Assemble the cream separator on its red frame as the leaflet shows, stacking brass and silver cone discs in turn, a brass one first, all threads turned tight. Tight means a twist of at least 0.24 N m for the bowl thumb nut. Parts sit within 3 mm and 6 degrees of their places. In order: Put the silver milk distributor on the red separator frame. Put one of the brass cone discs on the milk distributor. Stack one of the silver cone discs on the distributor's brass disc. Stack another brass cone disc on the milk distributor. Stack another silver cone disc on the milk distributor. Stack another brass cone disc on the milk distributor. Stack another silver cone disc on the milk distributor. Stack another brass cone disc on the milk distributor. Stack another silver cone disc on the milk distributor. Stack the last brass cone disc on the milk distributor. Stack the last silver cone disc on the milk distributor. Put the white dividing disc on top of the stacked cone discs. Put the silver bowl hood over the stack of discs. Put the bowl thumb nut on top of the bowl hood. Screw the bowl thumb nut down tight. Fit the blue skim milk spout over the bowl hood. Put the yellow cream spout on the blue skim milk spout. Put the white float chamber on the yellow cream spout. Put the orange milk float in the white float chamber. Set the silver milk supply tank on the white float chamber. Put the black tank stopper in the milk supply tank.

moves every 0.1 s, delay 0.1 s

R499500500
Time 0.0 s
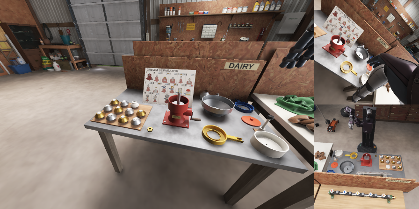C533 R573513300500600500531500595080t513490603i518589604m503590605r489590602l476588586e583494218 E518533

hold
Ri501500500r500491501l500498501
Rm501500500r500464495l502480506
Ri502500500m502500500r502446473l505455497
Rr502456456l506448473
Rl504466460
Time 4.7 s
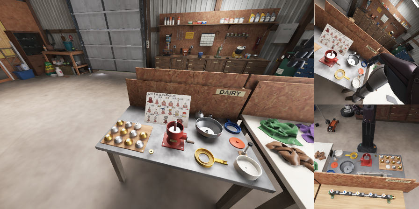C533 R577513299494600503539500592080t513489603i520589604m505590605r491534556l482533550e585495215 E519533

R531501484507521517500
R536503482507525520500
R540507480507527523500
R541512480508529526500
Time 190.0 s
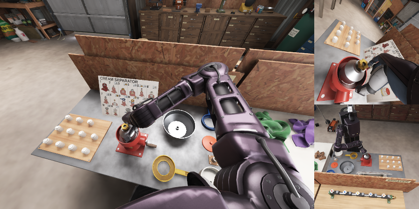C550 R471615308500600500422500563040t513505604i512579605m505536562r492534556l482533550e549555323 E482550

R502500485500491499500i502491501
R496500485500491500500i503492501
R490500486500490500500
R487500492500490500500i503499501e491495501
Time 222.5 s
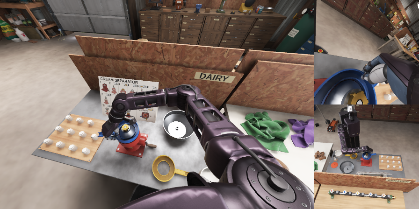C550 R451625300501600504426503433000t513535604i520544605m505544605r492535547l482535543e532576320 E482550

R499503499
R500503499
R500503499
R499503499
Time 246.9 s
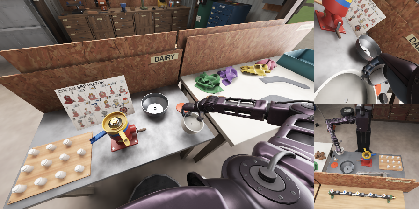C550 R543635340500600500425500566000t513534604i520543604m505543605r491536547l482535543e605561285 E482550

R454466496e489498518
R452470495e485498523
R451473495
R449476495
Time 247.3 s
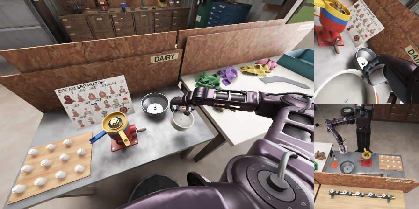C550 R524621338500600500425500566000t513534604i520543604m505543605r491536547l482535543e600561292 E482550

R448477495
R448479495
R447481494
R446482494
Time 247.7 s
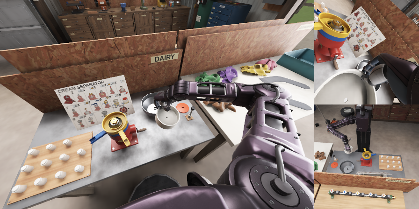C550 R502612336500600500425500566000t513534604i520543604m505543605r491536547l482535543e588562305 E482550

R447484495i496485492m498482488e453497528
R447485495
R447486494
R446486494
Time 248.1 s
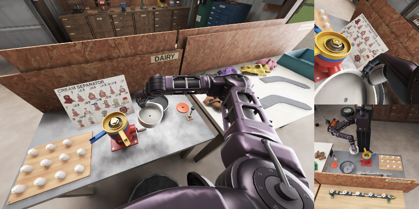C550 R479605334500600500425500566000t513534604i519543604m505543604r491536547l482535543e568562317 E482550

R445488493e445490513
R446490493e445484509
R446490494e447484505
R446492494
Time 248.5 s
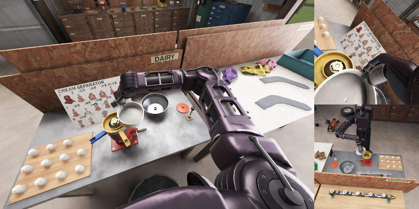C550 R454600332500600500425500566000t513534604i519543604m505543604r491536547l482535543e539557323 E482550

R448494494500501500500
R457498495
R469502496
R484502498
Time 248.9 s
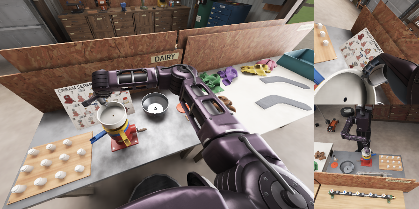C550 R437599330500600499426501567000t513534604i519543604m505543604r491536547l482535543e524556322 E482550

hold
hold
hold
hold
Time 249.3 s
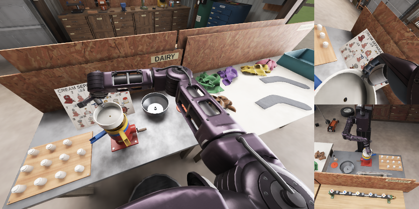C550 R434599330500600500426500567000t513534604i519543604m505543604r491536547l482535543e519557321 E482550

Rt505535478
hold
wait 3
R500500498
R501500498
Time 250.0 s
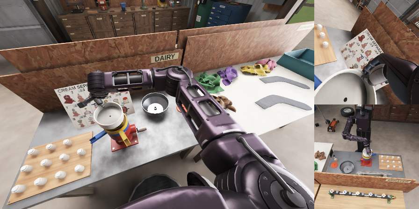C550 R434599330500600500426500567000t513534604i519543604m505543604r491536547l482535543e520557321 E482550

hold
hold
hold
R500502499497500496500
R500506500494499492500e491490498
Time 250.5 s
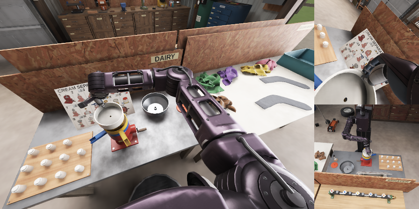C550 R434600330500600499426501567000t513534604i519543604m505543604r491536547l482535543e519557321 E482550

R500508500493499490500e487486496
R500507501493500490500e486491496
R500509499495501494500t504535478i497486492m498482487
R500511499
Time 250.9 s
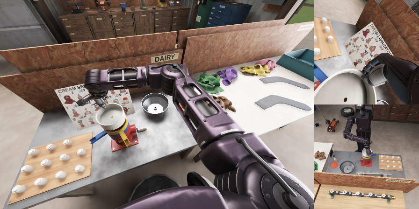C550 R435604330514598489426518565000t513534604i519543604m505543604r491536547l482535543e514553319 E482550

R501506499500500499500
hold
hold
R499499499
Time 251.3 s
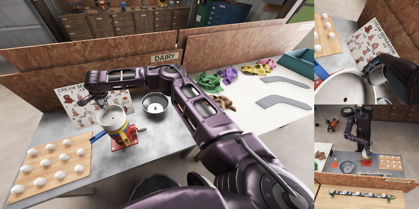C550 R435606330515598489427519565000t512534604i519543604m505543604r491536547l482535543e514554319 E482550

hold
hold
hold
R500500499
R499501499
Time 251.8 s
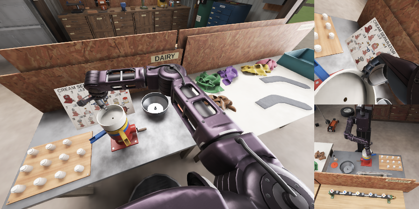C550 R435606330515598489427519565000t512534604i519543604m505543604r491536547l482535543e514554319 E482550

R499503499501500499500
R499503499
R499503499
R499503499
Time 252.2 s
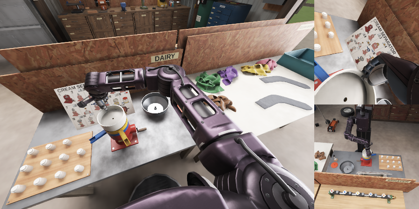C550 R435607331516598490427518566000t512534604i519543604m505543604r491536547l482535543e513555319 E482550

R500504498
R500504498
hold
Rt504535478i497487494m498481487
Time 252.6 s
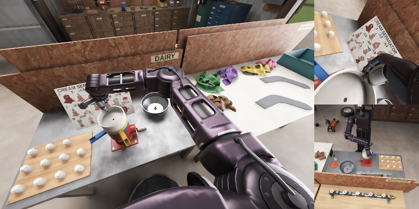C550 R435609331516598490427518566000t512534604i519543604m505543604r491536547l482535543e513556319 E482550

hold
hold
R500501499500500500500t501520491i497493497m499490494
Rt500501500i499500500m500499500
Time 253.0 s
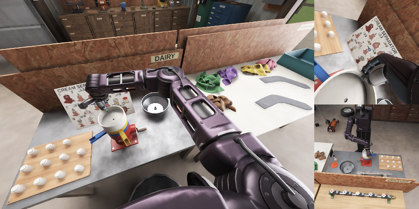C550 R435609331515598490427518566000t512533604i521543604m505543604r491536547l482535543e513556319 E482550

Rt500498500i499502500m500502500
Rt500496500i500504500m500504500
Rt500491499i501511500m500511500r500500501l500500501
Rt500491499i500512500m500512500r500499504l500498504
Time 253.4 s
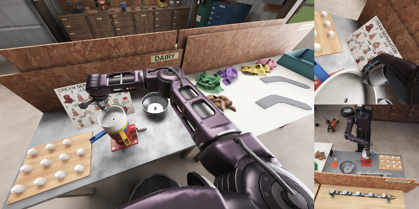C550 R435609331516598490427518566003t512530604i520546604m505546604r491536547l482535543e513556319 E482550

Rt500494500i500508501m500508501r500499503l500499503
Rr500499505l501498504
Rr500499504l500500502
Rr500499504l500500502
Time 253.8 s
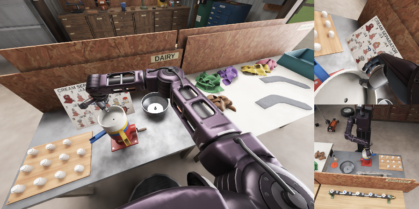C550 R435609331516598490427519566021t512522604i520556605m505556605r491534552l482533547e513556319 E482550

Rr500500502l500500501
Rr500500502l500500501
Rr500500501
R500494499l501500501
R500485499
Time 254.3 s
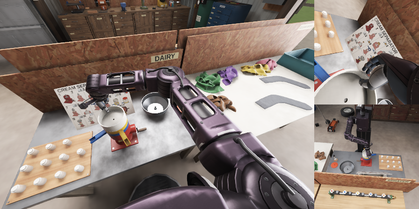C550 R435608331515598490427518566021t512522604i520556605m505556605r491534555l482534549e513556319 E482550

R503478500500502500500e504483502
R509476502500505501500
R521479507501509501500t500490500i500510500m500510500l500499501e519474505
R535487513501513501500e530471506
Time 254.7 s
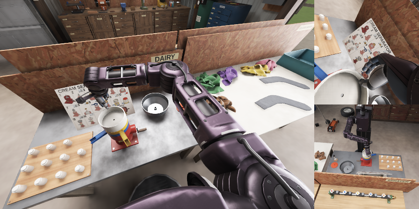C550 R438601332514598489430518569021t512522604i520556605m505556605r491534556l482533549e515551320 E482550

R546494518501515501500e539481507
R550500519501516501500e542486505
R551505519501516501500e541489503
R552508520501516501500e542495501
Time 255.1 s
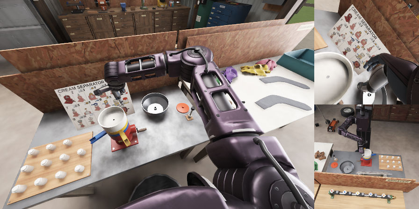C550 R457600340509599489447515584040t512513604i520566605m505566605r491534556l482533550e530542322 E482550

R551511519501516500500e541500499
R550513519502517500500
R549514518502517500500
R549515518502516500500
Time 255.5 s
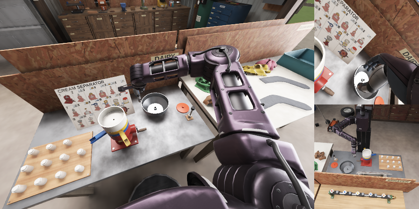C550 R479605349505599489469512594040t512513604i520566605m505566605r491534556l482533550e548542322 E482550

R548516518502516500500
R548518518502516500500e531508492
R547519518502516500500
R548520518502517500500
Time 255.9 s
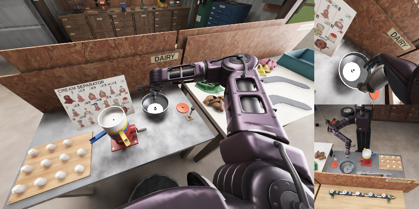C550 R500612357502600491492510599040t512512604i520566605m505566605r491534556l482533550e562546319 E482550

R547521517502517500500
R546522517502516499500e519512492
R546524517503516499500e516510492
R545526517503516499500e513514493
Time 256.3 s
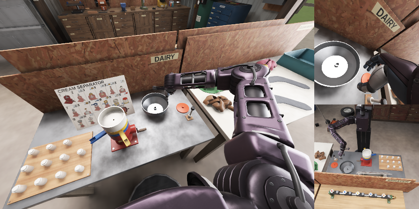C550 R520622365500600493517507598040t512512604i520566605m505566605r491534556l482533550e572552316 E482550

R544527517502516499500e510518494
R543529517502517500500e508518494
R540531515503517500500e502517497
R538534514503516499500e496519500
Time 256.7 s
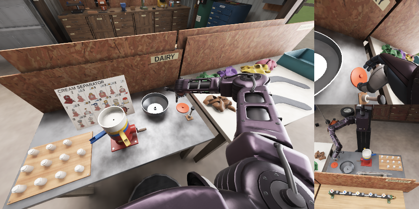C550 R542636374498600497544504590040t512512604i520566605m505566605r491534556l482533550e577560313 E482550

R533537513502516498500e490522502
R528541510502515499500e485525504
R519537507502513499500
R510529503502510499500
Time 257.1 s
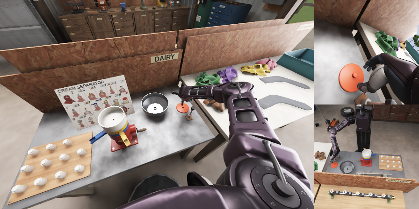C550 R554653379499600499562501578040t512512604i520566605m505566605r491534556l482533550e571570314 E482550

R502518500501506499500
R499507499
hold
R499499499501500500500
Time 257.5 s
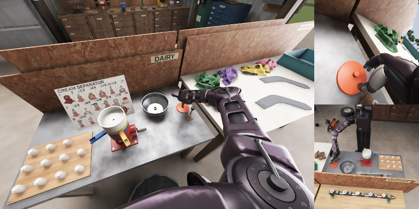C550 R555658379500600500566500575040t512512604i520566605m505566605r491534556l482533550e568574314 E482550

hold
hold
R498505504
R498511509
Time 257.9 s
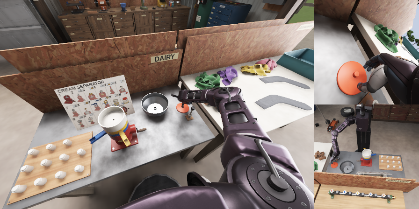C550 R555658380500600500566500575040t512512604i520566605m505566605r491534556l482533550e568574314 E482550

R498515508
R499515504
R499513501
R499509499
